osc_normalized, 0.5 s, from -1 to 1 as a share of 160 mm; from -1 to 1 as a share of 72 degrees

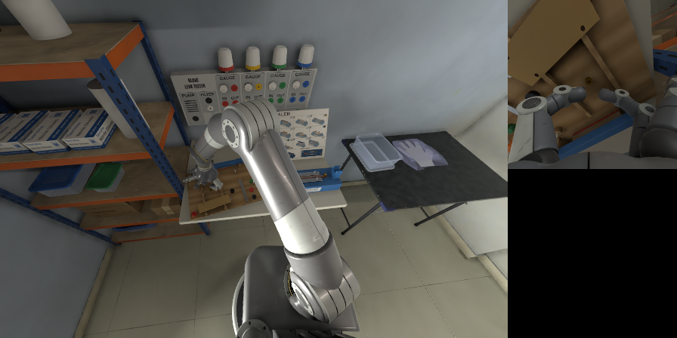R 512 411 893, 5 12 -99, 33 94 13, 19, tips 0 -22 158, 30 124 157, 0 20 160, -30 125 157. Base. Camera 15 158 1683, 61 1 -79, 2 -100 0

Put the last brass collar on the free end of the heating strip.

[-0.004, -0.002, -0.209, 0.000, 0.007, 0.007, 0.75, 0.000, 0.000, 0.000, 0.000, 0.000, 0.000, 0.000, 0.000, 0.000, 0.000, 0.000, 0.000, 0.000, 0.000, 0.000]
